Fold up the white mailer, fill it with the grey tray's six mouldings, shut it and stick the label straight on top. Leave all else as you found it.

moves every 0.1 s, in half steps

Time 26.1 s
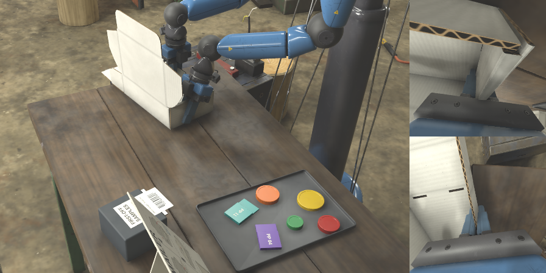C538 R481723608498600500577502564007e548649650 L489724553467590472564499423013e585650560

R495452496489500507500
R497404497483502514515
R508406500476514511500
R522440505472530502490 L499498496497502501500
R534466506466546489500 L497498463499514502500
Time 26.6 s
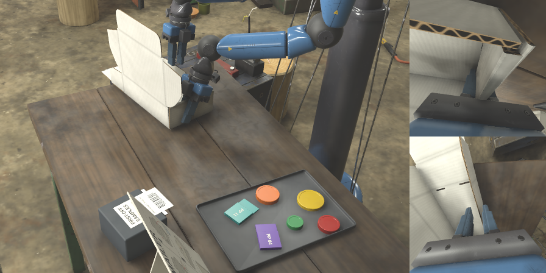C538 R482705608490598484583517553017e557651657 L489724553467590472563500422013e585650560

R541480509462556482495 L495500429499528502500
R547486510461562477500 L495500421500534500500
R551488510459562477488 L495498429498534499500
R555490511458562479500 L496498444497534501500
R554490515462558480500 L499498458499530502500
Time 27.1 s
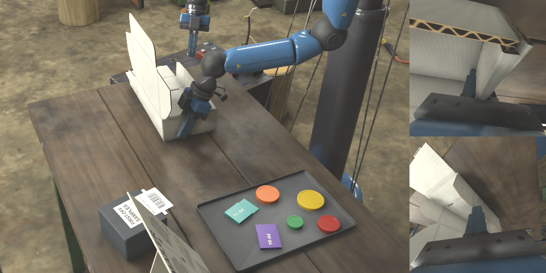C538 R494701610491589456600509499000e577650665 L487724536460590483539500408013e587651557

R534494511477534487500 L501498477499518502500
R511498504493510496500
L498500499
R498502499500500500500
hold
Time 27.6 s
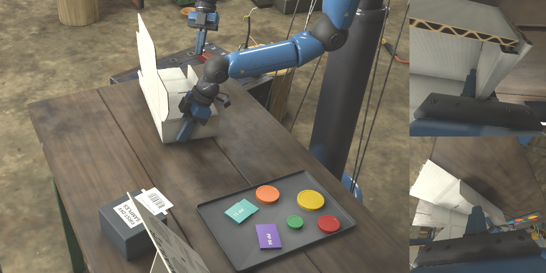C538 R500700612487583446597500476000e584649667 L487724532458590488529500404013e587651556

hold
hold
R502500501 L501500503
R504500501 L503500503
hold
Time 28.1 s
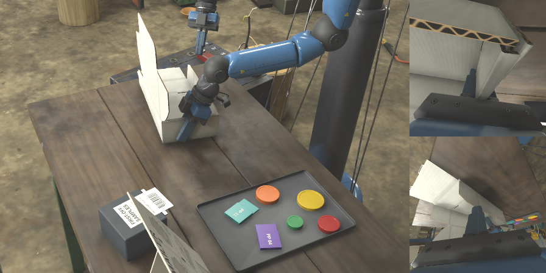C538 R500700612487583446597500477000e584649667 L487724532458590487529500404013e588651556

hold
R493536517489486503500
R483572526480472504500
R470572501485466502500 L499500502500502500500
R455556469494460500500
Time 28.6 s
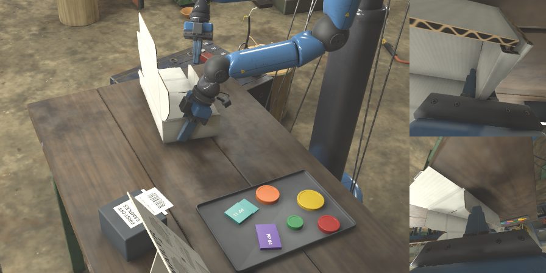C538 R497712614496577436600500494000e576651663 L488724532458590488528500404013e588651556

R438532451500454500500
R426510441502454501500
R448498425502464501500
R484496411502480501500
R522498415500492500500
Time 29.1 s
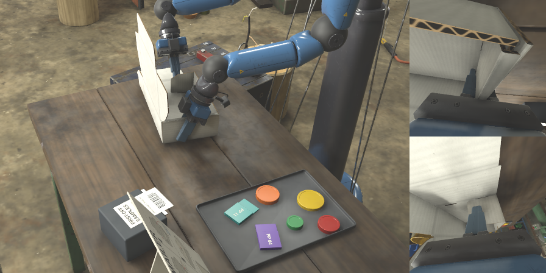C538 R483716596519577439596499529000e546649655 L487724532459590488529500404013e587651556

R550498426
R564498449
R555498471
R505496504
R453490531
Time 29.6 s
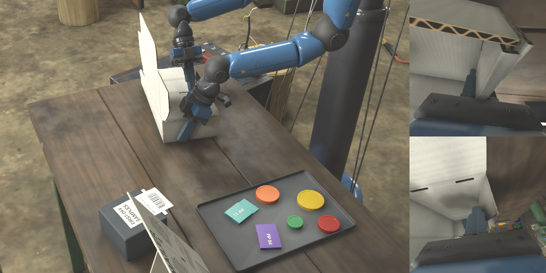C538 R494715584519577439595500530000e552650655 L488724532458590488528500404013e588651556

R425480552
R418470562
R411466562
R402468558
R394474544
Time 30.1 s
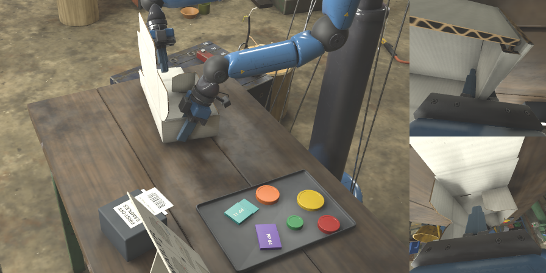C538 R470708600520576438595500530000e535646654 L487724532458590488528500404013e588651556

R392480529
R415492509
R441504494
R454508486
R455506482
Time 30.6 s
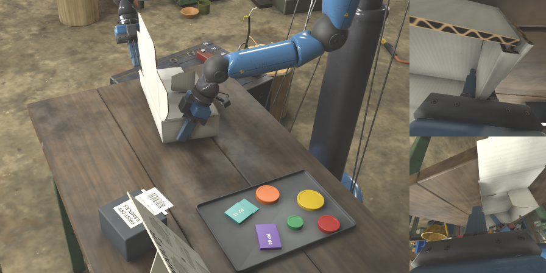C538 R449707602520576438595499530000e511633651 L487724532458590488528500404013e588651556

R469514484
R509540484
R540556485
R549536492502504501500
R546510500499506502500
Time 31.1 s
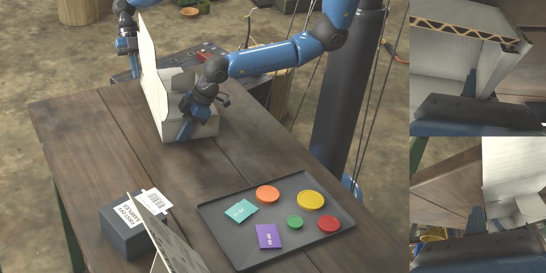C538 R451716598519577439596499529000e508631649 L487724532458590488528500404013e588651556

R549500505499508502500
R547500502500508500500
R548502494501512498500
R553504472501534498500
R557504451500556500500
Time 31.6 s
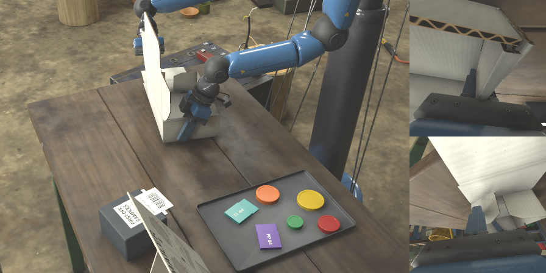C538 R464716596508577437599500513000e533645652 L488724533459590489527500404013e588651556

R543500436500566500500
R521498427498568499500
R499496424497566501500
R480500431497562501500
R478500456497538501500
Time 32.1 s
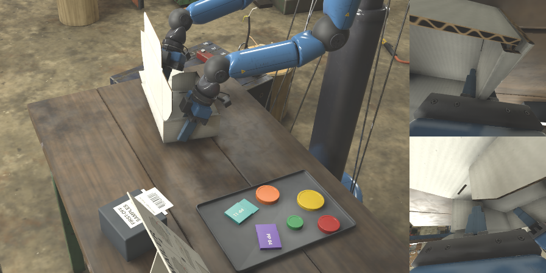C538 R468716577470577444588500452000e551650652 L488724532458590488529500404013e588651556

R501498509498490499500
R521498553501454498500
R518498577500436500500
R504496587497428501500
R492494598498428499512
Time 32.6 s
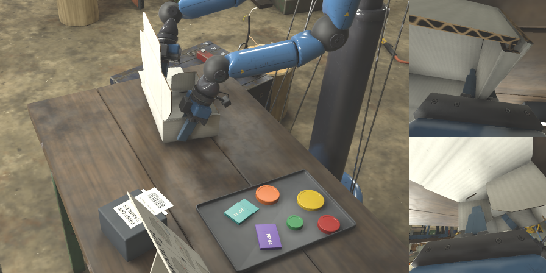C538 R470716590493577436599500489000e546649654 L488724533458590488528500404013e588651556

R484494610501434498500
R481494620501450498540
R484496625500472500540
R488500626500486500540
R490502627501490498540
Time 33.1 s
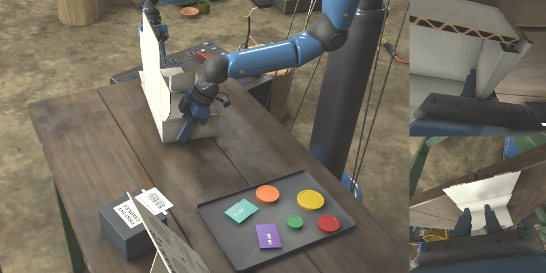C538 R465715623517577438596500527039e532645660 L487724532458590488528500404013e587651556

R492500598501492498537
R496500545500496500500
R499500510
hold
hold
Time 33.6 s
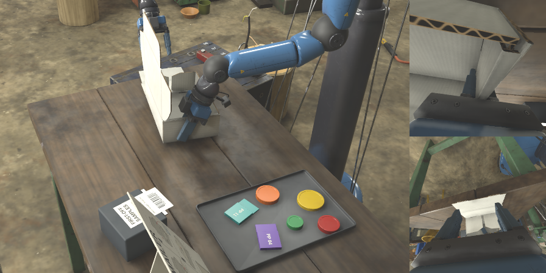C538 R464715635519577439595500530076e528643665 L488724533459590488528500404013e588651556

hold
R503516511496502499500 L501496498505500504500
R505534516492502498500 L501494498511500505500
R508538500 L501494498515500505500
R508532480 L501494498516500503500
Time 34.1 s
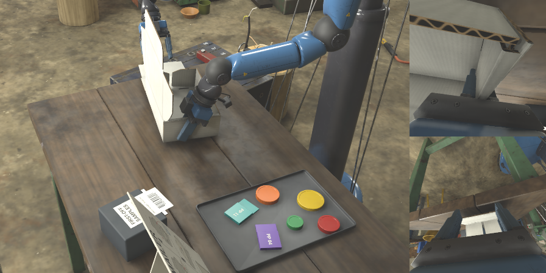C538 R465720637519574436596500529076e525642666 L488723532456590493528506404013e588651556

R511518466498500499500 L499494497510500503500
R513504458496500499500
R517500453 L502498501
R516494448494500498500
R518474443481500494500
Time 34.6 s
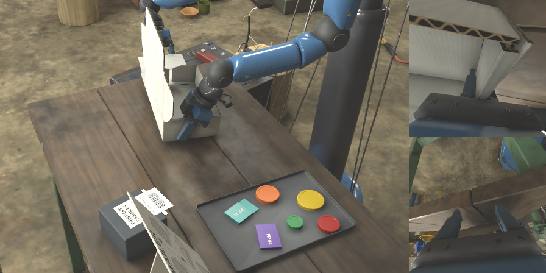C538 R469723626520573434596500529076e528643662 L488723532455589498528512405013e589651556

R519452439469502490500
R518440441468500490500 L500502500496498499500
R518436443469500490500 L500502500490498497500
R518440441475500492500 L499502502489500496500
R520446437480500496507 L499504502489500496500
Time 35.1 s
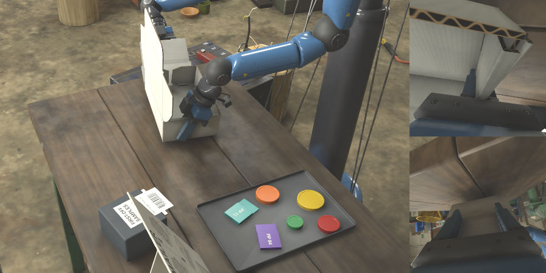C538 R474708608526550417596500529076e532645660 L487723532456590494528507404013e588651556

R519458433485500495500 L500506500489500496500
R518470430489504496518 L499504502488500498500
R507490437494518498500
R493510450500534500500
R487518469509548499500
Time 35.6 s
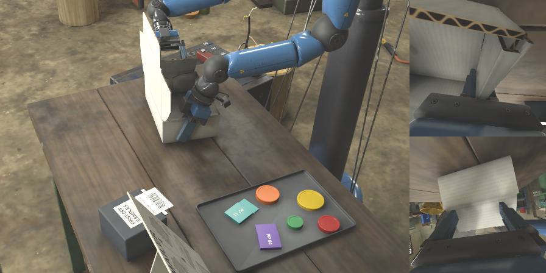C538 R477702592519543412598499521094e541648657 L487724532458590487528499404013e587651556

R483518480517558499500
R484518491526564498500
R487516500531564495500
R490512505531558495500
R491510508530556492500
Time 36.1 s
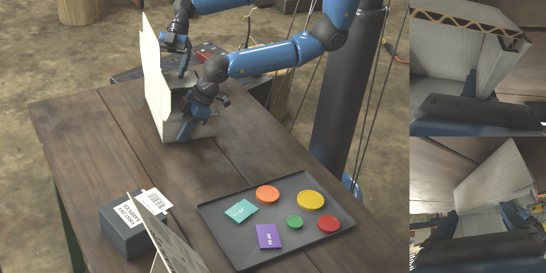C538 R473706589473564428593497462094e562651660 L487724532458590488529500404013e587651556

R497510510528554486500
R501510511527552481500
R505514512528554477500
R507516511529558475500
R503526509525562474497 L500498500499500502500
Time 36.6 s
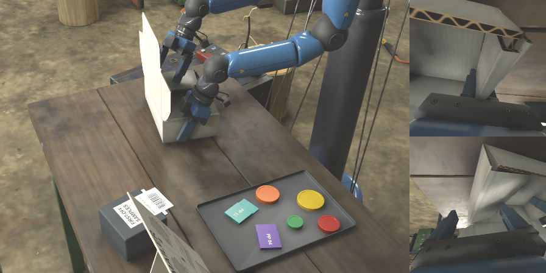C538 R474708591459583462565498424094e562651659 L488724532459590488529500404013e587651556

R498546508518566476500
R493566502514552475464
R492578500513524471500
R493562502510506476500
R497528503506500487500
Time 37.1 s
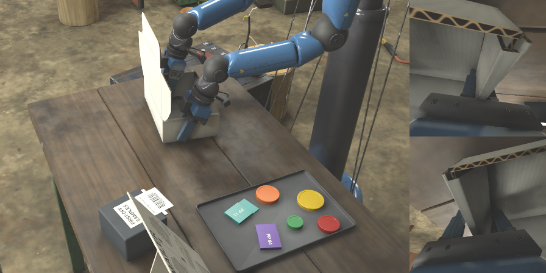C538 R473725592474596492529500404058e548648647 L487724532459590488529500404013e587651556

R501504503501500496500
R501502503
hold
R501502503502500501460
R499502502502500501460
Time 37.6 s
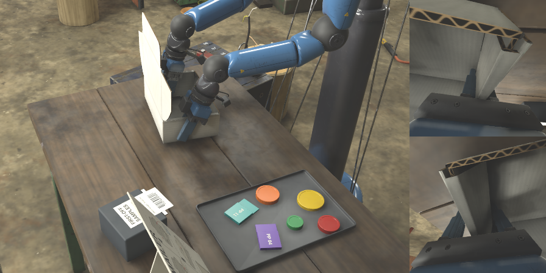C538 R473725592475597492529500404058e547648646 L488724532459590487529500404013e587651556

R500502500500500500460
R501502503500500500460
R499504510502500501463
hold
R500504506
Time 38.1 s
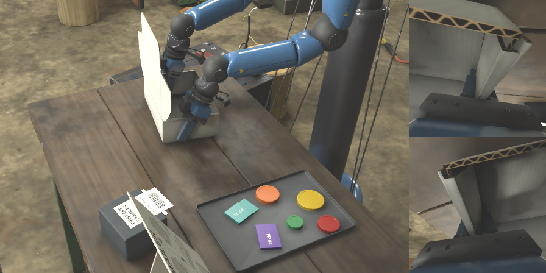C538 R473725592476596490530498404020e547648646 L488724533459590487529500404013e587651556

hold
hold
hold
R496506499499500510500
R490510497494500525500
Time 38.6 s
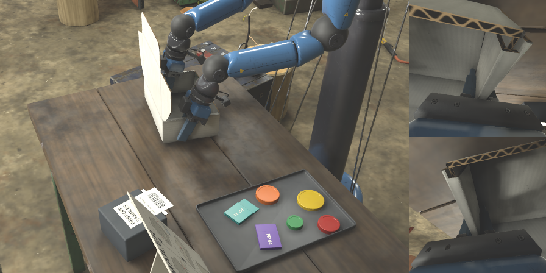C538 R473725592474596492529500404013e547648646 L488724532459590487529500404013e587651556

R487516496490500532509 L498504499499502502509
R488522498492502527500 L498508499
R492530500493502521500 L498516499
R494534500 L496528501
R499534502 L496530501
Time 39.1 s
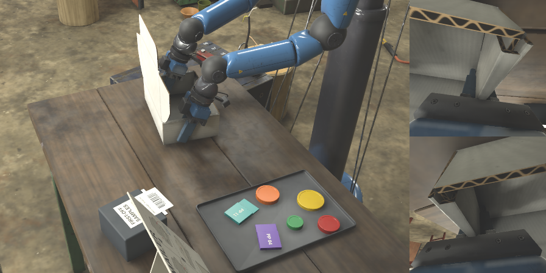C538 R470725591460591488529500404014e551649648 L488725532460591487529500404014e585650556

L500534500
R501524503498500508520 L501524503499502504520
R501502504498500506500 L506504506
R503472505501500503512 L510472507502500501512
R503434503503500497500 L511436505502500494500
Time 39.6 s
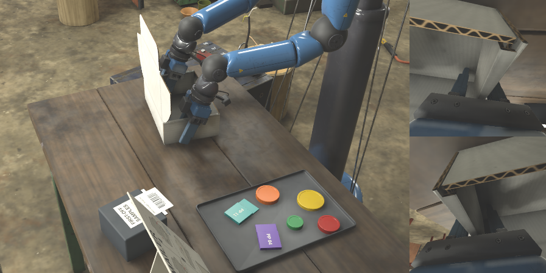C538 R471723591462592489529500404040e552650650 L488723533462592488529500404040e588651556

R515404507503500490504 L517406505503500490504
R529392513502500486500 L533394508504500487500
R530416511504500489500 L531416508504500489500
R513462504 L513462504502500494500
R502492501501500498500 L502494501501500496500
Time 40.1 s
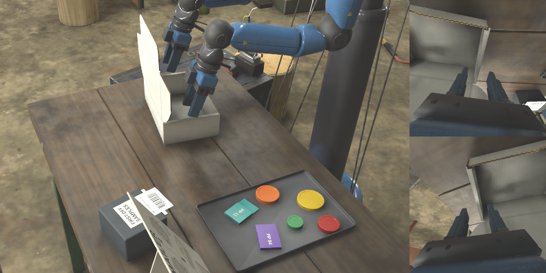C538 R476702594470595491529500404044e554650651 L494701535470595491529500404044e590651557

R498500499
hold
hold
R513498560 L524506455503490497504
R524500618 L547514410505482491508
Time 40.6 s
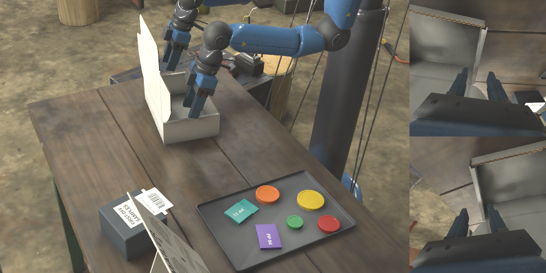C538 R476702599471595491529500404044e556651654 L496702530472596491532501405044e589651556

R530500639 L557516396506480487500
R529500630 L557514396506478487504
R517500579 L555514396506478487500
R505500525 L555516396506478487504
L554518395506478487500
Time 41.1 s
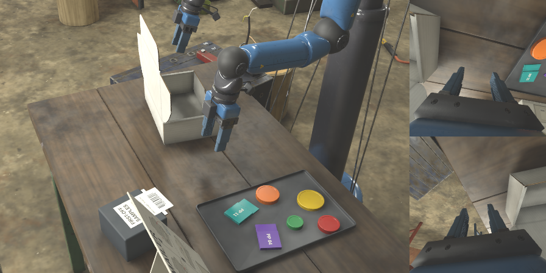C538 R482701624470595490529499404044e571651664 L510706505483598493548502412060e586650551

R498502499 L554518395506478487504
L556516396506480487500
L557514396505480489504
L557512398505478489500
L553512405506480487500
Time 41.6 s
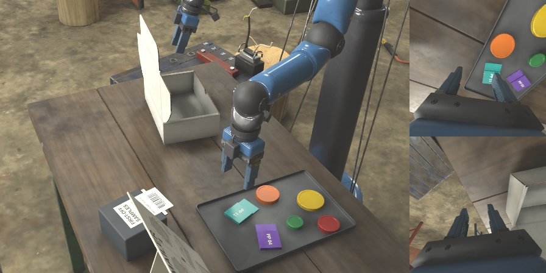C538 R482702624470595491529500404044e571651664 L526711473496600498567502425068e579647536

L533508441503488490500
L511502478
hold
hold
hold
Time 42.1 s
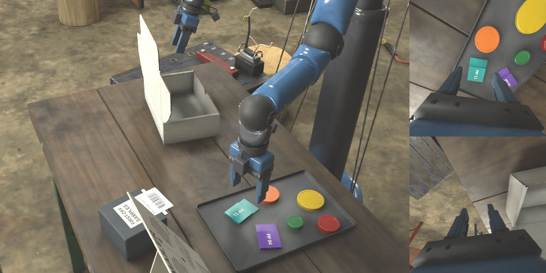C538 R482702624470595491529500404044e571651664 L530712466500600500570500429068e577645530

hold
hold
hold
R498500499
R498500499 L498500499
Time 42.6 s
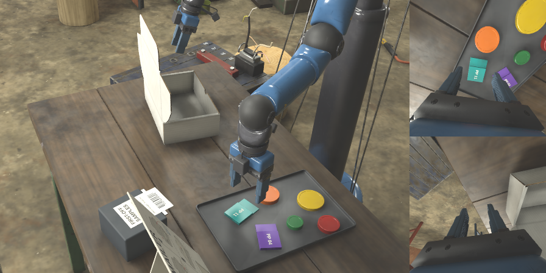C538 R482702624470595491529500404044e571651664 L530712466500600500570500429068e577645530

hold
hold
hold
L490536486500500500497
L481568475
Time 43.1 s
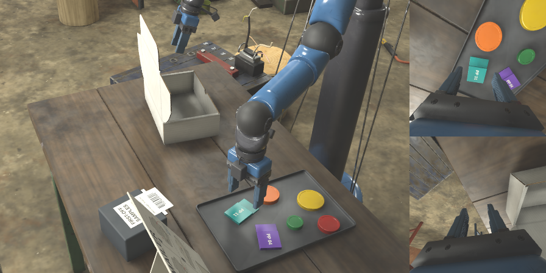C538 R482702624470595491529500404044e571651664 L529718464500600500570500429068e575643528

L485564481
L494548494499500502500
L498526499
hold
hold
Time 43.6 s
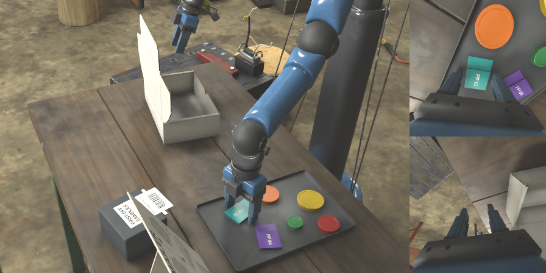C538 R482702624470595491529500404044e571651664 L527726462500600500570500429065e571640523

L502500501500500500469
L500500500
hold
hold
hold
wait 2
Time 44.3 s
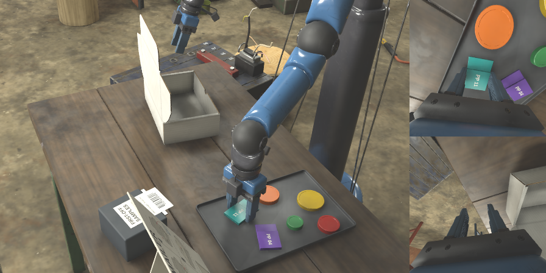C538 R482702624470595491529500404044e571651664 L527726462500600500570500429049e572640523

L493464517500504500500
L484430539500508500500
L474432571500512500500
L464448596500516500500
L456458614501516498500
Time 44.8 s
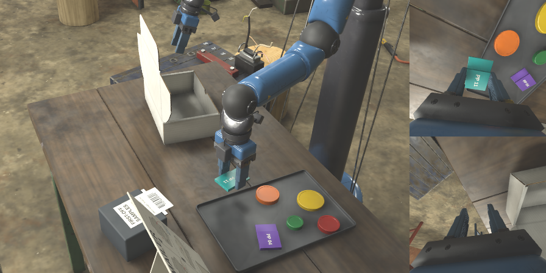C538 R482702624470595491529500404044e571651664 L520711479500600499563499422049e576646535

L451462625503516499500
L448466633502516501500
L448470635502516501500
L448474633502516501500
L448476633502516501500
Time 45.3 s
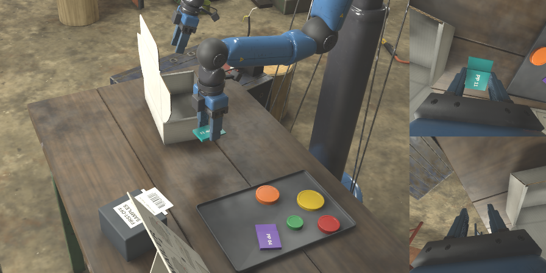C538 R482702624470595491529500404044e571651664 L506703515500600499550499414049e579649549

L449486631502518501500
L449496629503518499500
L448500628502516501500
L450500627502516501500
L453504617502516501500
